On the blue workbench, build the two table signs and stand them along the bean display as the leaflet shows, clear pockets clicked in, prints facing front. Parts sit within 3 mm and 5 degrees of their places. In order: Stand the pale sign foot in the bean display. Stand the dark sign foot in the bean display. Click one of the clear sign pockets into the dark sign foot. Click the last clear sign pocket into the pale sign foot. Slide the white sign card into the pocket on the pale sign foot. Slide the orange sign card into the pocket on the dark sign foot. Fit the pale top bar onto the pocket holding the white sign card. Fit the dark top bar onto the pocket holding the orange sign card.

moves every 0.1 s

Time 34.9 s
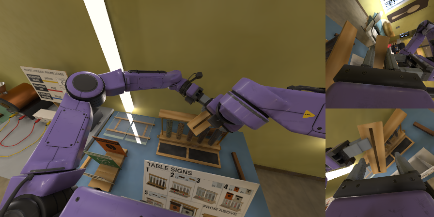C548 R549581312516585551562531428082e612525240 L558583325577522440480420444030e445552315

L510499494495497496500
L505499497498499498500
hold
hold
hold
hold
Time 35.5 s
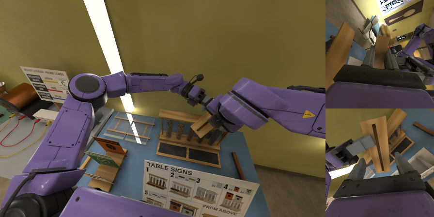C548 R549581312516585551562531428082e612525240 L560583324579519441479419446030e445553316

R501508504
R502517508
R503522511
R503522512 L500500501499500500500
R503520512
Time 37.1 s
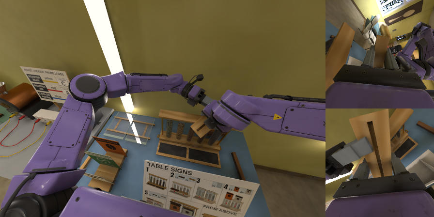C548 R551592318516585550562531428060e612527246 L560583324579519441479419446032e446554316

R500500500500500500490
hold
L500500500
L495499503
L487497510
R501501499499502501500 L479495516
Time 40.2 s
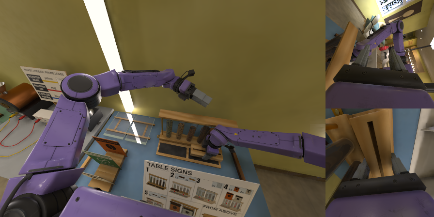C548 R564668311493600501479499402060e620564264 L551580331579519441479419446056e440553316

R500528500
R500515500
R500507500
hold
hold
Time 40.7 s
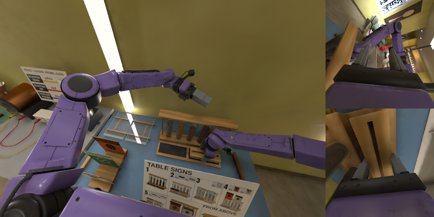C548 R564673311493600501479500402060e619568266 L551580331579519441479419446056e440553316

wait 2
R499499500
R499501500
R498505500500500501500
R498508500
R499509500
R499507500500500501500
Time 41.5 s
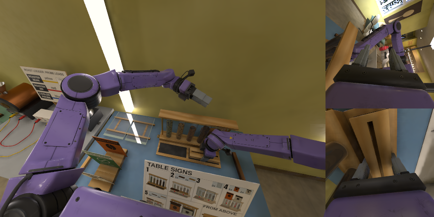C548 R564676311492600501480500402060e619570267 L551580331579519441479419446056e440553316

R500504500
hold
hold
hold
R500502500500500501511
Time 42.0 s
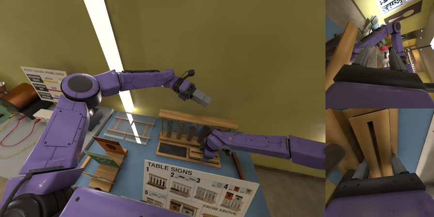C548 R564676312492600502479500402062e619570268 L551580331579519441479419446056e440553316

hold
hold
hold
R500493499 L498498498502498501526
R500481499 L495496496505496502500
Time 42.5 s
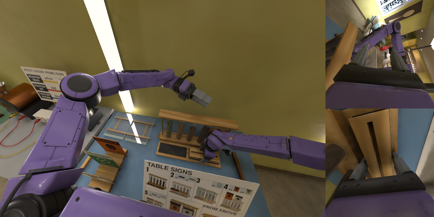C548 R564676311491600501479500402071e619571267 L550580331579519442479419445079e440553316

R499465498 L491494493509493505500
R498450495 L487492491512490507500
R496439491 L484492489514489509500
R493432487 L481494489514489512500
R492429484 L480497490513491514500
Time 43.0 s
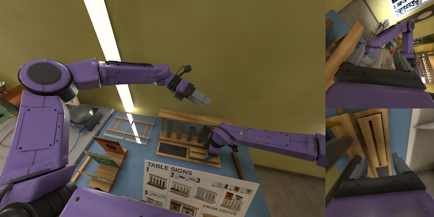C548 R563655309491600502479500402071e623561260 L545578327583537457496428431082e431540309

R491428482 L479500491512492516500
R492428482 L481502492511493516500
R491428481 L483503494509495514500
R493428483 L488502496507496511500
R495428487500499501500
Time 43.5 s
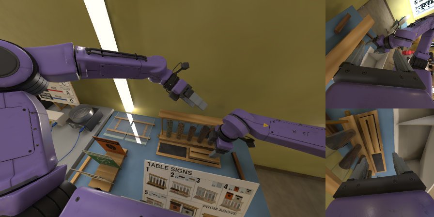C547 R560626302491600502479501402071e626551249 L538578325577557470515439422082e427527299

R503434502501497505487 L497501499
R513446523504495510500
R525461542506493514500
R533473554507492516500
R539481559507492514500
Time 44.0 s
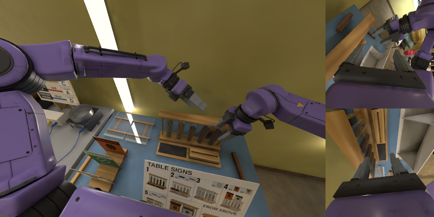C548 R567607314476597507487504401058e628550241 L538579324576558471517440422082e427525297

R543486559505493510500
R547490557503495505500
R551494555500497500500
R554497553498498495500
R557500551496499490500
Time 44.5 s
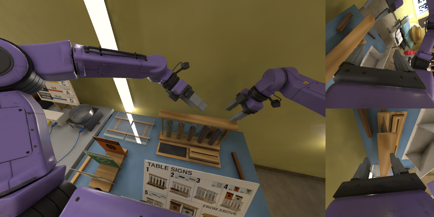C548 R586604336471596507493505400058e625549250 L538579324576558471517440422082e427525297

R556509547495499488500
R552522543495500488500
R542539535496500489500
R529555523
R516567513
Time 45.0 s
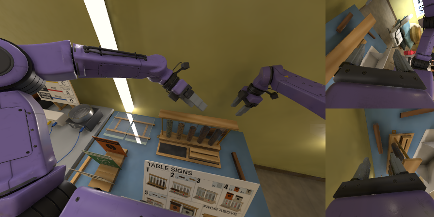C548 R604616350484599500494499400058e615551266 L538579324576558471517440422082e427525297

R508573505
R503575501
R500576500
R499575500
R499573500
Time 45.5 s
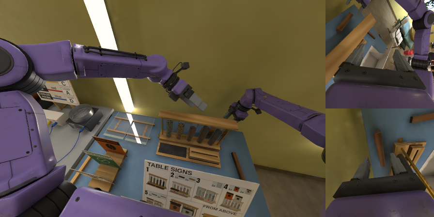C548 R605646351485599500494499400058e615564271 L538579324576558471517440422082e427525297

R500563499
R499550499
R499534499
R499520500
hold
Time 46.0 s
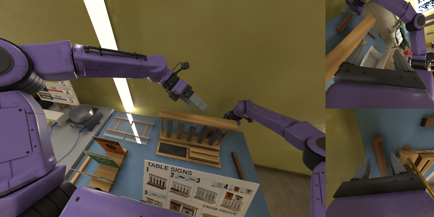C548 R605662351485599501494500400058e613574274 L538579324576558471517440422082e427525297

R500504500
hold
hold
hold
R500509499
R500518499
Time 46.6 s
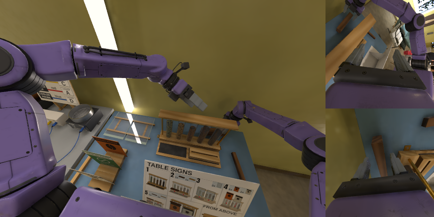C548 R605663351485599501494500400058e613575274 L538579324576558471516440422082e427525297

R500526498
R500526499
R500519499
hold
hold
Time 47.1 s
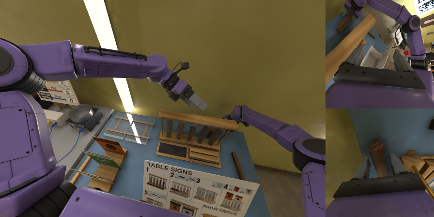C548 R605672351485599501494500400058e611580275 L538579324576558471517440422082e427525297

hold
R500500500500500499460
R500500500500500499460
R500500500500500500460
R500500500500500500490
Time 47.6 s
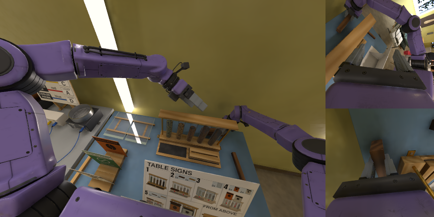C548 R605672351486599501494500400030e611580275 L538579324576558471516440422082e427525297

R500498500500500500490
R500485500500500500490
R500469500
R500450500
R499437499
R499429499
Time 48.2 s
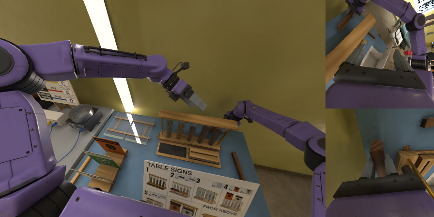C548 R605660351486599501494500400030e614573273 L538579324576558471516440422082e427525297

R499426500
R499426500
R499427500
R499426500
R499426499
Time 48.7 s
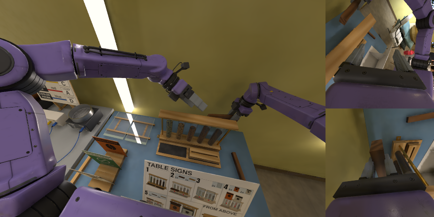C548 R605631351486599501494500400030e616559268 L538579324576558471516440422082e427525297

R496426498501499500500
R492428496503497500500
R483433492508493500500
R475440487512489499500
R468451483516486499500
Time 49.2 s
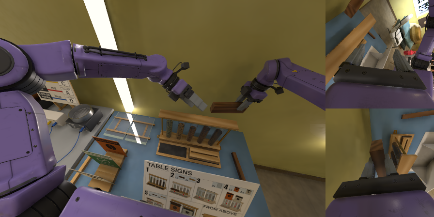C548 R601603349487599507500507400030e617547261 L538579324576558471516440422082e427525297

R464461480517484498500
R463469480518484499500
R462474480518483498500
R462478481518483498500
R463480481518483498500
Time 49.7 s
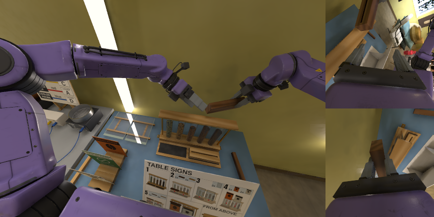C548 R587591341486595528522531408030e623544247 L538579324576558471516440422082e427525297

R463482482519484498500
R465483482519484497500
R465485482519485496500
R466485483519485496500
R466487483519485496500
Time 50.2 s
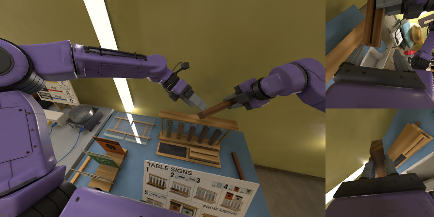C548 R573584334483585549543551426030e628547238 L538579324576558471516440422082e427525297

R466487483520485496500
R466489483519485496500
R467489483519485496500
R471490485517487496500
R476491488514490497500
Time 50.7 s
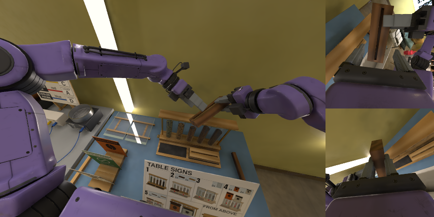C548 R559580328476571566559565452030e631551232 L538579324576558471516440422082e427525297

R484494492509493498500
R490497495505496499500
hold
hold
hold
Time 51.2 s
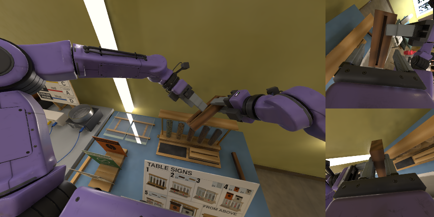C548 R555578326473566570564567461030e631551231 L538579324576558471517440422082e427525297

R500499500 L508505498e510497501
L515510495499501500500e519496502
L520514494
L521515493
L520514493
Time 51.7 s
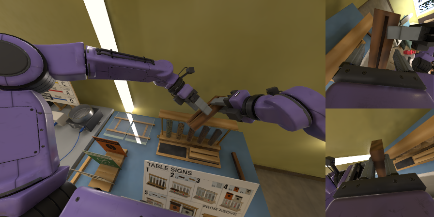C548 R555578326473566570563567461030e631551231 L544583323575558470516439422082e433525298

L517513493
L511509495
L506505497
hold
hold
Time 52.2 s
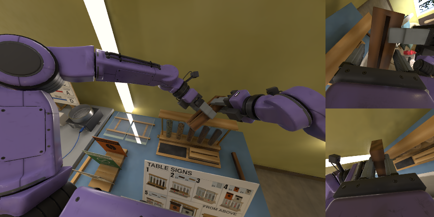C548 R555578326473566570564567461030e631551231 L548586321576558470516439422082e437526300

hold
L500500500500500500460
L500500500500500500460
L500500500500500500460
L500500499500499500490
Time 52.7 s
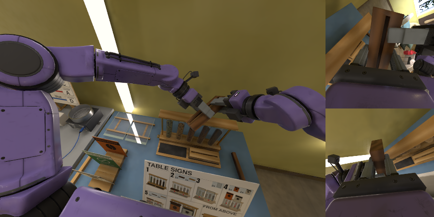C548 R555579326474567570564566461030e631551231 L548586321576558470516439422060e437526300

R499499499501500501526 L500500499500499500490
L500500499500500500490
hold
R500500500500500500500 L500499500500500500500
R503494493
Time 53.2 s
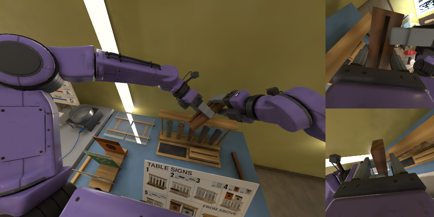C548 R555578326473566570563567461056e631552230 L548586321576558470516439422060e437526300

R508481480
R512469467 L497503499502501502500
R515462459 L492509498505503505500
R513467464 L486517496509506509500
R508479476 L480524496513508512500
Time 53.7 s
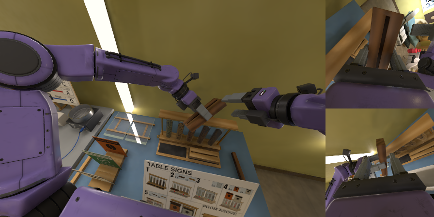C547 R560567314473566570563567462056e633556222 L545589321571564471517445418060e437524299

L476528496515510514500
L474531497516511515500
L473531497517512516500
L473531497517513516500
L472531497516514516500
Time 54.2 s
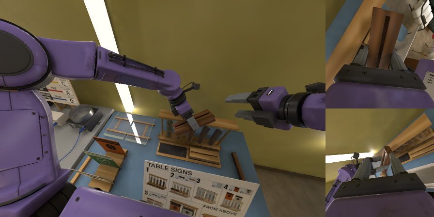C548 R560566312473566570564567461056e633557220 L535602319551583478511468406060e442519292

L472531497516514515500
L472532498515515514500
L472532499515516514500
L472534499514517514500e515497493
L472538499514517513500
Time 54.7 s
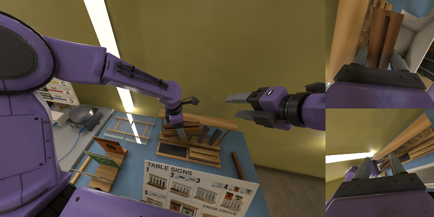C548 R560566312473566570564567461056e633557220 L524615319530595488494489401060e449515287

L475547500512516512500
L479557502510513510500
L485566503508510507500
L492571504
L497573505
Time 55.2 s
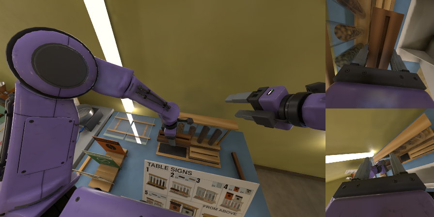C548 R560565312473566570564567461056e633557220 L517640320518598496479500402060e460520291

L500573505
L500572505e527547530
L501568504e523548527
L501559503
L501545502
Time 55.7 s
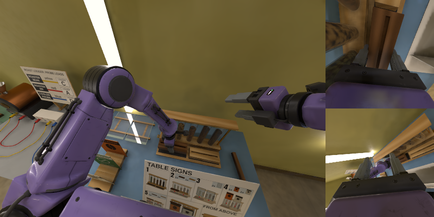C548 R560565312473566570564567461056e633557220 L517667321518598496479500402060e471538302

L500530501
L500517500
hold
L500503500
hold
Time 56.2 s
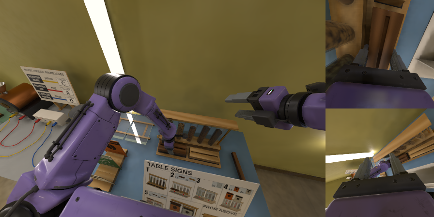C548 R560565312473566570564567461056e633557220 L517673322518598497479500402060e473545305

hold
hold
L501503499500499501500
L503506499500499502500
L503509499
L502508499
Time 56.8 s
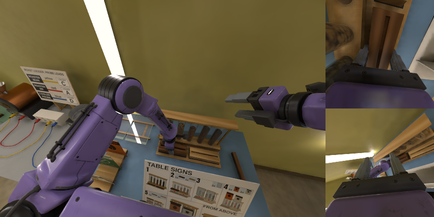C548 R560565312473566570564567461056e633557220 L518675321516599497480500402060e476546304

L500506499
L500503500
hold
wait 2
L500500500
hold
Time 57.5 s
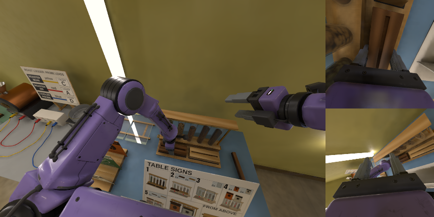C548 R560565312473566570564567461056e633557220 L518676321516599497480500402060e476547305

hold
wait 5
L500500500500500500511
hold
R500500500500500500484
R497503501497502502500 L499493500
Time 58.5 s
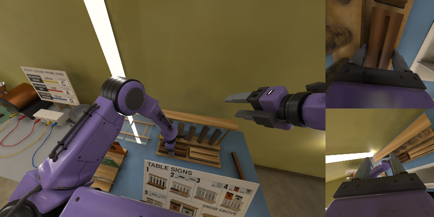C548 R560565312473566570564567461054e633557220 L518676321516599497480500402071e476547305

R493507501494504504500 L499482500
R488512501489507506500 L494470500500502499500
R484516501485510508500 L487462501501507496500
R481519502482512509500 L477462502503512492500
R479521502480512510500 L470468503504516489500
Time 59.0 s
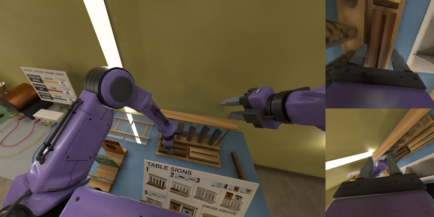C548 R556570313474574562553565446040e631551225 L515665322519598497475502403071e468538304

R478521502480512510500 L466475503505519487500
R478521502480513510500 L465479503505520486461
R478521502480513510500 L465479502506521486500
R478521501480513511500 L465479502506521485500
R478520501480513511500 L465480502506521486500
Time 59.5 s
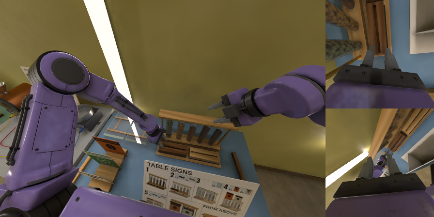C548 R547579314472585545533552421040e627543235 L501656323537593497451517414032e438534307

R478520501480513511500 L465482504506520486500e406524490
R478519502480512510500 L465484506507520486500e409532484
R478520502480512510500 L465486508507520486500e413539478
R477519502480512510500 L466488511508520487500e424544474
R477520502480513511500 L467491514508520487500e433548471
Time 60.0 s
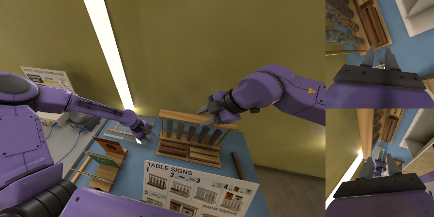C548 R539587314465590525512531406040e622541246 L487649325553584493434536434032e403546300

R478519502481513511500 L467494517509519487500e447547472
R478519502481513511500 L468497521510519487500e459544475
R478519503480513511500 L469501524511519487500
R477519503480513511500 L469504527512518487500
R479517503482511510500 L470507531513518487500
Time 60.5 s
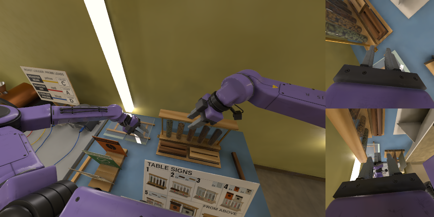C548 R529594315455589508491504401040e618543256 L474648334565575488428556459032e386563291

R482514502485509508500 L472511534514517487500
R488509501490507506500 L474513537515517487500
R494505501494504503500 L474515538515516487500
L474515539515516487500
L475516539515516487500
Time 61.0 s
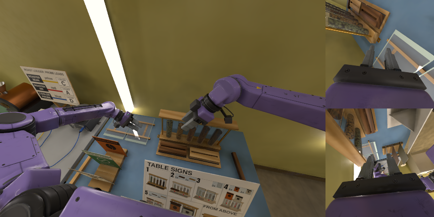C548 R525598316448586499482488402040e616546261 L463653348575565485434574488032e388573294

L476520537515515487500
L478526533513514488500
R500500500 L484530524510510491500
L491530514
L497524506
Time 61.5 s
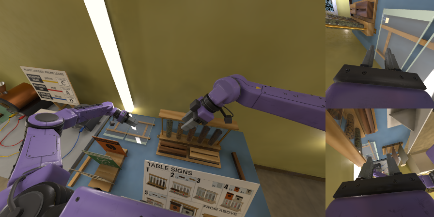C548 R524598316448586499482488402040e616546261 L455663360581556481446583511032e398584303

L499516502
L500508500501500501500
hold
hold
hold
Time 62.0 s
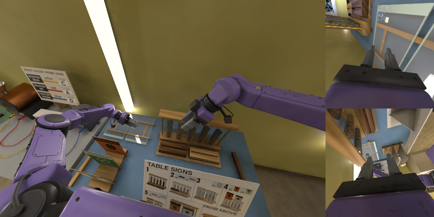C548 R524598316448586499482488402040e616546261 L455667361581556481445583513032e399586304

L500501500
L500503500
L499505500
L499506499
L499507499
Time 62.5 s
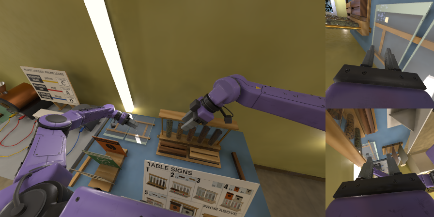C548 R524598316448586499482488402040e616546261 L455668361581556481445583513032e400587304

L500507499
L500507499
L500507500
L500507499
L500500500
